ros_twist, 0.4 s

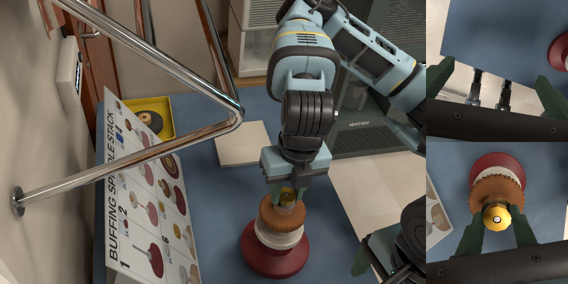R 429 -206 195, 0 -1 -100, -99 13 0, 35. L 428 57 276, 0 0 -100, 0 -100 0, 110. Base. Camera 730 188 828, -25 -65 -72, -94 34 2

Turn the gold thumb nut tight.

right_twist: {linear: {x: -0.001, y: 0.000, z: 0.002}, angular: {x: 0.00, y: 0.00, z: 0.01}}
right_gripper: {position: 0.063}
left_twist: {linear: {x: 0.000, y: 0.000, z: 0.000}, angular: {x: 0.00, y: 0.00, z: 0.00}}
left_gripper: {position: 0.110}
cmd_vel: {linear: {x: 0.000, y: 0.000}, angular: {z: 0.000}}
